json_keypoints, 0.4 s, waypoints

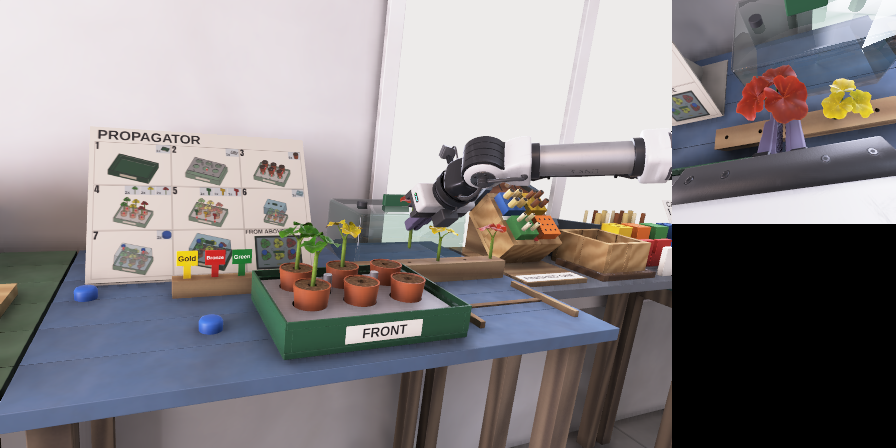R 913 130 125, 76 18 -62, 23 -97 0, 6. Base. Camera 82 436 301, 96 -17 -21, -16 -98 8
{"arm": {"points": [821.5, 108.5, 199.5, 910.0, 143.0, 125.1, 915.9, 117.8, 124.9]}, "base": [0.0, 0.0, 0.000]}

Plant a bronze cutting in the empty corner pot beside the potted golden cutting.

{"arm": {"points": [722.2, 183.5, 224.3, 810.6, 218.1, 149.7, 816.6, 192.6, 149.6]}}
